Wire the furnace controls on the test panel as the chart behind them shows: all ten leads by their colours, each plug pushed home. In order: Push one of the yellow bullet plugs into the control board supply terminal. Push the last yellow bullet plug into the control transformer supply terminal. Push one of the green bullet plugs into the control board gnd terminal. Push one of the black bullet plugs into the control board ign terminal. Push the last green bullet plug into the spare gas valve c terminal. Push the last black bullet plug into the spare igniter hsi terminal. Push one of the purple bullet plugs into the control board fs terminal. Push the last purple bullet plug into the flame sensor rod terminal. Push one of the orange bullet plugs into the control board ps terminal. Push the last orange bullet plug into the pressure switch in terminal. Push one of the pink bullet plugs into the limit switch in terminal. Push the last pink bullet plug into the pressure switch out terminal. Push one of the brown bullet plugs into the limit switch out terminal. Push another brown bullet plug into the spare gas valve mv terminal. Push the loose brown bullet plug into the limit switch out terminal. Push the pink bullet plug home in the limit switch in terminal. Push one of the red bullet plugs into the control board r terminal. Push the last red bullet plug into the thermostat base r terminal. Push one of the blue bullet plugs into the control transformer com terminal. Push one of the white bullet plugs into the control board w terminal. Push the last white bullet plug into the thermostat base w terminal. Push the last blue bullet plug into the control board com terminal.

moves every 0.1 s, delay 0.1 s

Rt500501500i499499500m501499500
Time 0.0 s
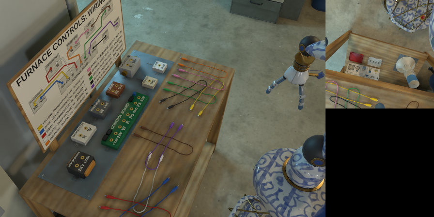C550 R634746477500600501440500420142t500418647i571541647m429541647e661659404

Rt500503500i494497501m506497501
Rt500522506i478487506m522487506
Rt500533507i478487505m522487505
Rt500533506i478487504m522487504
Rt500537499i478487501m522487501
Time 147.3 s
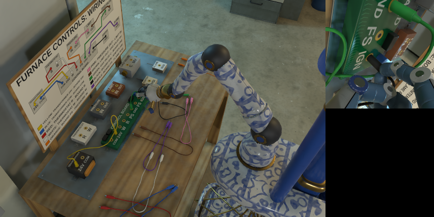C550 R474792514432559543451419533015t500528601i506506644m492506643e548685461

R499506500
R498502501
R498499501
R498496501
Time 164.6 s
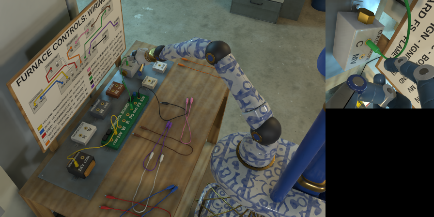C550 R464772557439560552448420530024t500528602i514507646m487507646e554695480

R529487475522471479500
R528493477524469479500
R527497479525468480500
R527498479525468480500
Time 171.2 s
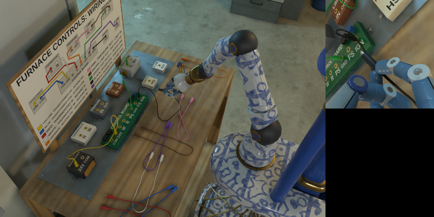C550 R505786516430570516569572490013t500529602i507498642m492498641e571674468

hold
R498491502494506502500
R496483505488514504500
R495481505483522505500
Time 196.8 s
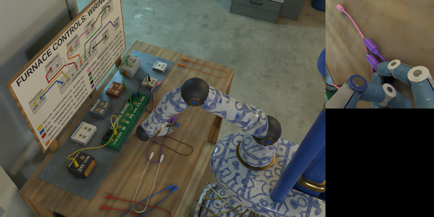C550 R508803478538564567468577445014t500528603i505501642m489502646e529695431

Ri480496486m516496490
Rm516496491
Rm517496490
hold
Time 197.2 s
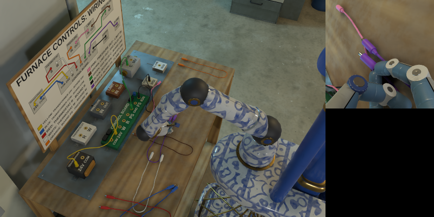C550 R508803478538564567468577445013t500528603i505498641m491498643e529695431

Rt500500499
hold
hold
R499493501
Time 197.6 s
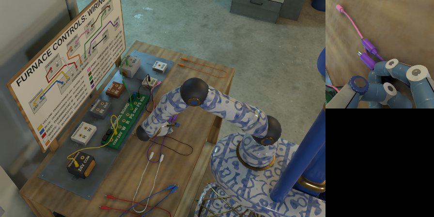C550 R508803478538564567468577445013t500528602i505498641m491497643e529695431

R498484501499500501500
R496475503498497504500
R493470506496495507500
R488470509496494508500
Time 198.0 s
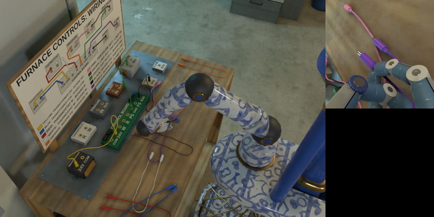C550 R507796479533567566467574442013t500528602i505498641m491497643e533690431

R486475510496494508500
R490486507
R497495502
hold
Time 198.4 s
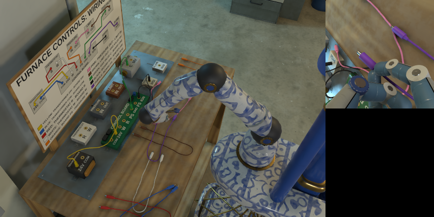C550 R502787482523573565464568436013t500528602i505498641m491497643e541681433

R500500500
Ri490499493m513501494
Ri484496488m518498489
hold
Rt500500501i484496488m517498489
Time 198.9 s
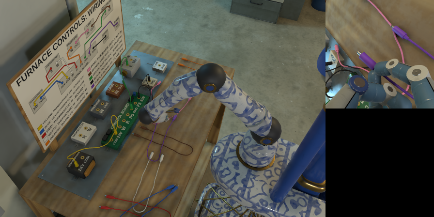C550 R502787482523572565464568436013t500528602i505498641m491497642e541681433

Rm516499491
hold
Rm515500491
hold
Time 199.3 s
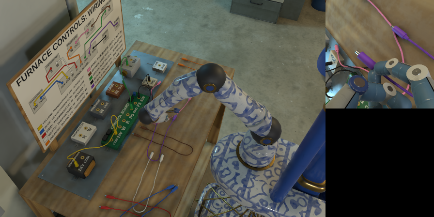C550 R502787482523572565464568436013t500528603i505497641m492496641e541681433

hold
hold
R497491502496501505500
R495482504492504511500
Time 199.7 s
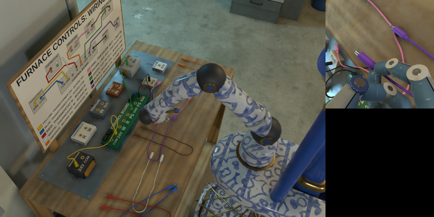C550 R502787482523572565464568436013t500528603i505497640m492496641e541681433

R495480506488507516500
R493482507485511519500
R490481509484516523500
R488480511485522525500
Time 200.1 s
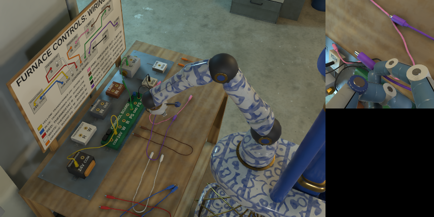C550 R499780484512585550445548432013t500528603i505497640m492496641e551673438

R484480513488526525500
R480482515491529525500
R477486517492530524500
R476490518492531523500
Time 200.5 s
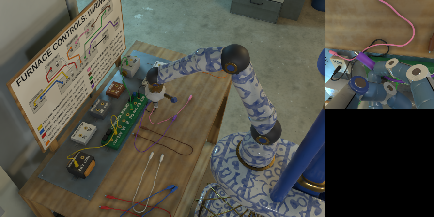C550 R492772489494594533412511453013t500528603i505497640m492496641e559669443

R475496519491531523500
R475500518490530523500
R476504517490527524500
R478507516491523526500
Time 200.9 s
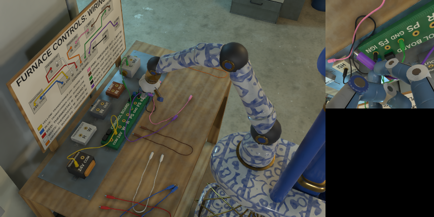C550 R480769496476593527403475498013t500528603i505497640m492496641e558671447

R482510513495517527500
R487513510498511528500
R490514507501505527500
R493514506503502524500
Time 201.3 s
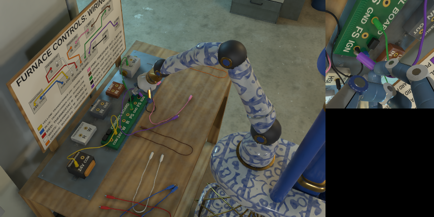C550 R471773502449581529422442526013t500528603i505497640m492496641e559672453

R492516504503500520500
R491518503503499515500
R493519502502498508500
R495517500
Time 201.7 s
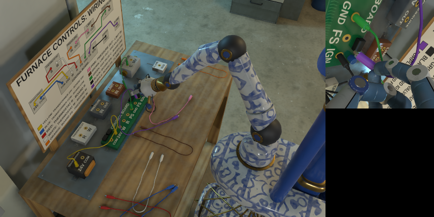C550 R467778505429562533443422525013t500528603i505497640m492496641e561678465

R498509500
R499503500500500501500
hold
hold
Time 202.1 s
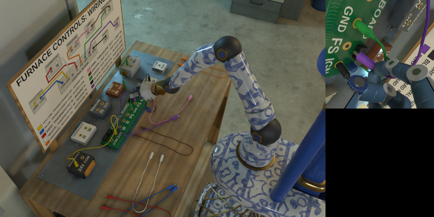C550 R466783506427560532445420524013t500528603i505497640m492496641e559681468

R499504501501500499500
R498508502
R498509503502500499500
R498508503
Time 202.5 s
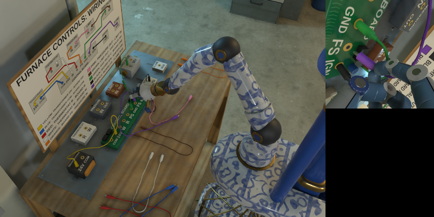C550 R465785506427560533444420523013t500528603i505497640m492496641e558682469

R499506502
R500506502
R501506501
R501505500
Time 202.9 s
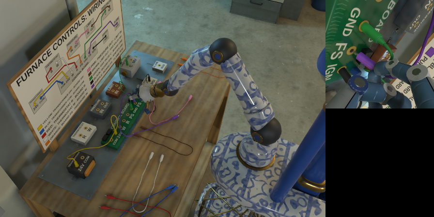C550 R465788507428560534444420522013t500528603i505497640m492496641e556684470

R500505500
R501505500
R503504499
R506503497
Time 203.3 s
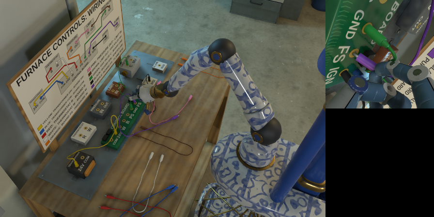C550 R465789507427560534444420522012t500528603i505499641m492498641e555686470

R508503496
R509504496
R508509497500500499500t500500499
R507513497i485491487m516494490
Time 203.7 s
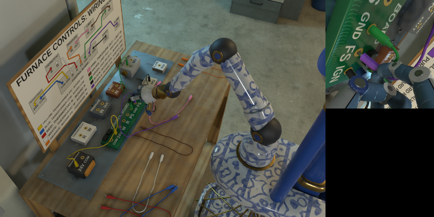C550 R467789507427559534445420522012t500528603i504503641m491501642e556685470

R506514496i485488487
R505513495i485489487m516493489
R502511497t500500501
R498507500
